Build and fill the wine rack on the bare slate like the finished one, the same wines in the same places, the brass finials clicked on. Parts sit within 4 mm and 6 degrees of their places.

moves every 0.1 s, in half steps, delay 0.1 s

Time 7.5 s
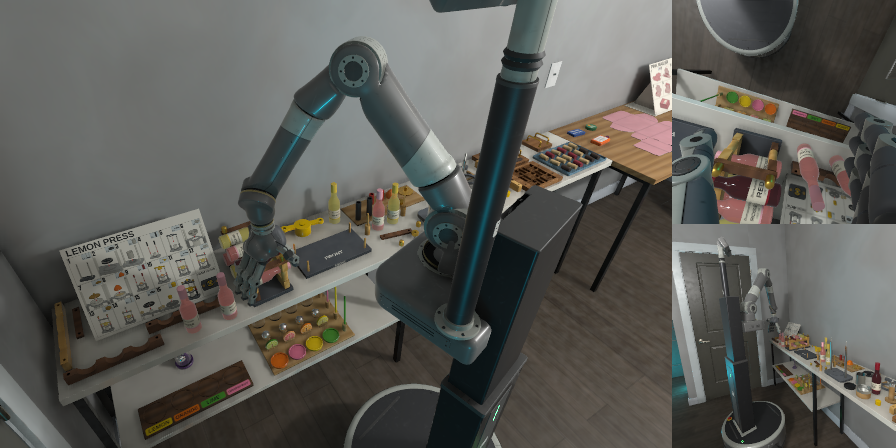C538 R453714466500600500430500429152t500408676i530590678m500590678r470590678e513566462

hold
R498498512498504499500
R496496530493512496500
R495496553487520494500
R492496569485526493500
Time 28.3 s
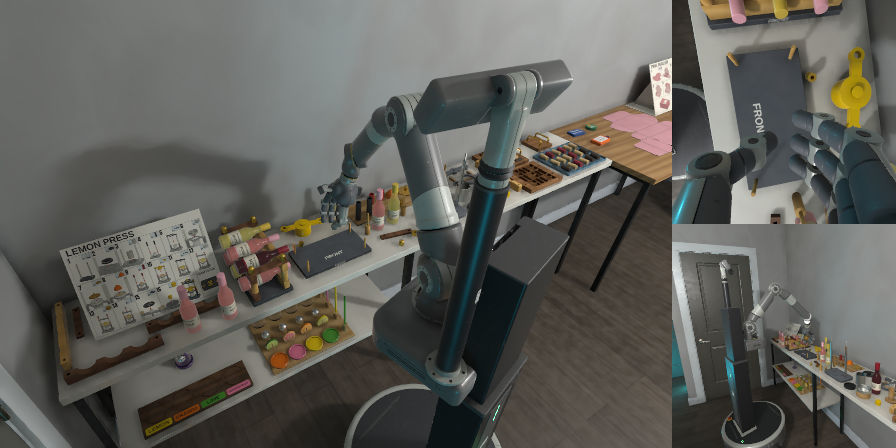C538 R502737558471596499474493596014t500480676i530518678m500517678r470518678e548604491

R585516484501538498500
R587520484501538498500
R585522484498536499500
R585526484498536499500
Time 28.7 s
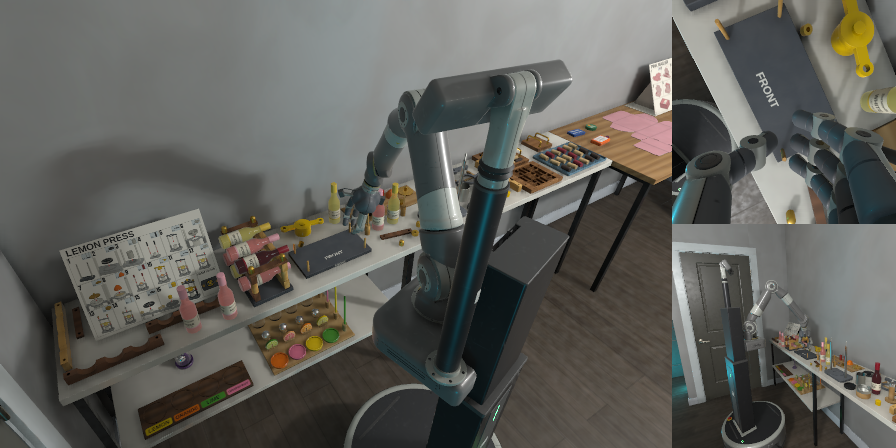C538 R521741555472596507503493600014t500480676i530518678m500517678r470518678e554600487

R585528484500536500500
R583534483501536498500
R581542484501534498500
R556558489500524500500
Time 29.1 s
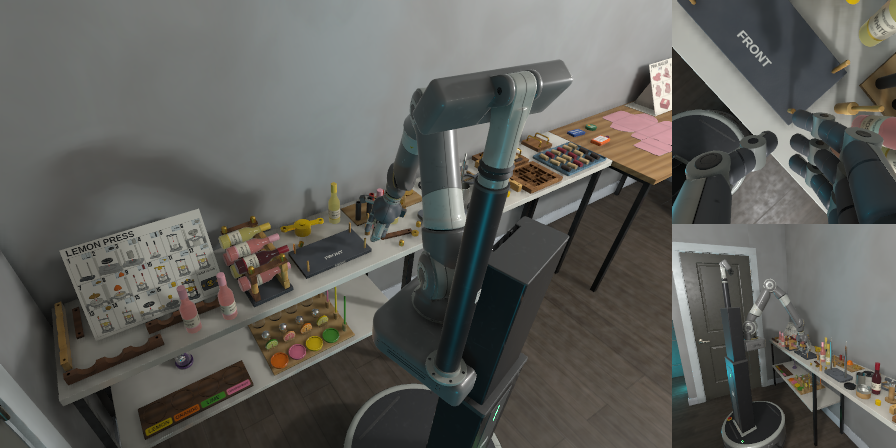C538 R538748552475596514527493596014t500480676i530518678m500517678r470518678e559599487

R528570492500512500500
R509562499
R502544501
R500520500
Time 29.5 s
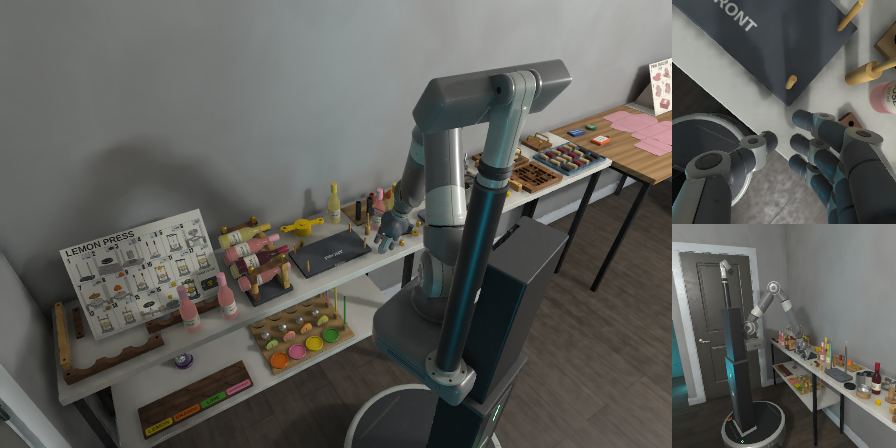C538 R544762551476596516535494593014t500480676i530518678m500517678r470518678e567607497

R500506500
hold
hold
hold
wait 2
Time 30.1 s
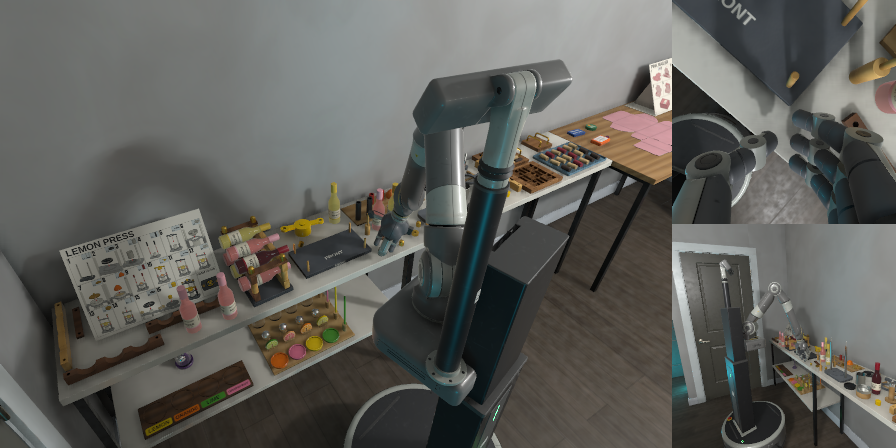C538 R544763551476596516535493593014t500480676i530518678m500517678r470518678e567607498

R500474500
R500452500
R499452497
R499466497
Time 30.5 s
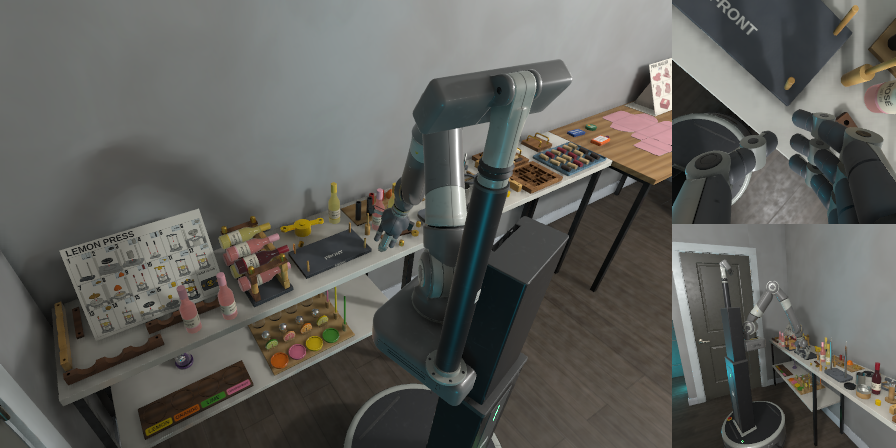C538 R543755550476596516535493593014t500480676i530518678m500517678r470518678e564602492

R501482503
hold
R500500500
hold
hold
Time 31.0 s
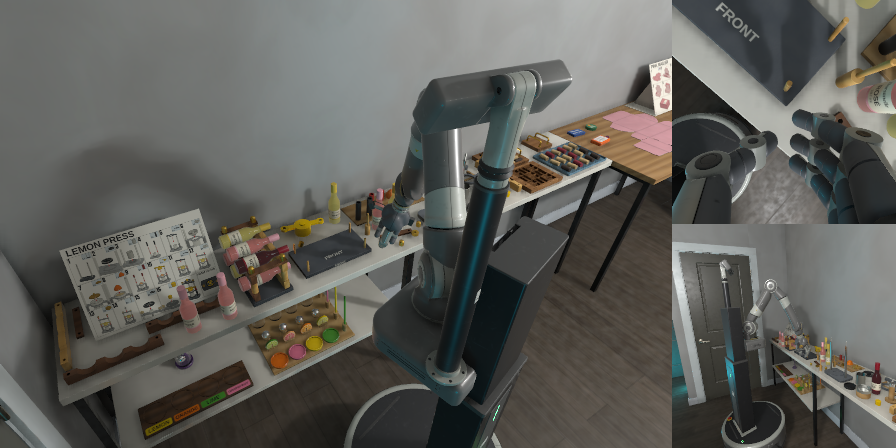C538 R544753551476596516535493593014t500480676i530518678m500517678r470518678e563601490

Rt500497501i500504501m500503501r500504501
Rt500481506i500525506m500519505r500525505
Rt500455507i500561503m500545506r500561503
Rt500437501i500585487m500557501r500585487
Rt500444494i500569480m500553495r500572479
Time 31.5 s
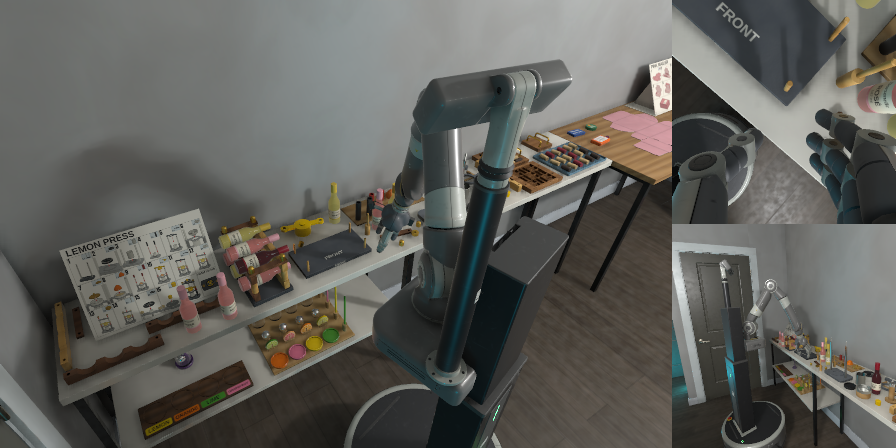C538 R544753551476596516535493593072t500453683i530561685m500548685r470561685e563601490

Rt500466492r500546477
Rt500483494i500516490r500520486
Rt500493497i500514489m500504498r500510492
Rt500497499r500505496
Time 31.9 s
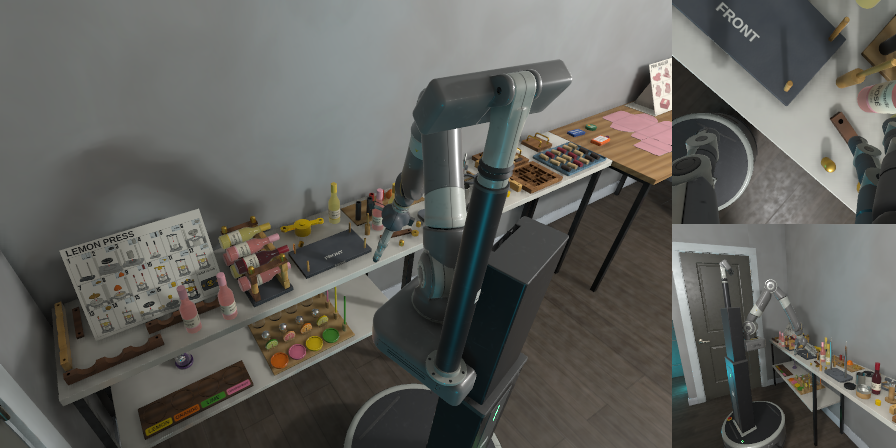C538 R544753551476596516535493593152t500409677i530616664m500590679r470620661e563601490

Rr500503497
hold
R497490501500502500500t500508500m500493500
R491470501499502497500t500512500m500488500
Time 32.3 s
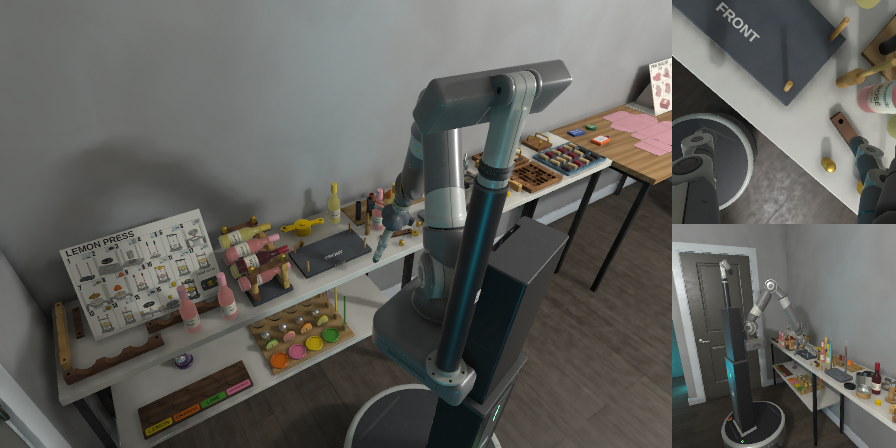C538 R544753551476596516535493593152t500407676i530624657m500590678r470622660e563601490

R480460502497504495500t500510499m500489500
R465468505498510493500t500509499m500489500
R451478509496514492500t500507499m500489499
R446486512495514490500t500507500m500489500
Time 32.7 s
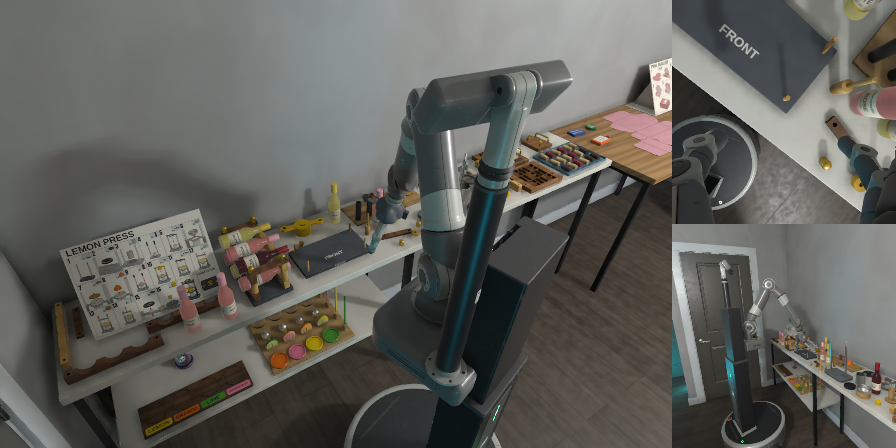C538 R538745551480597516541493591129t500421676i530625657m500574678r470621660e556598484

R444490511495514490500t500507500m500489500
R442492511495514490500t500507500m500488500
R444492511495514490500t500508500m500488500
R444494511493516489500t500508500m500488500
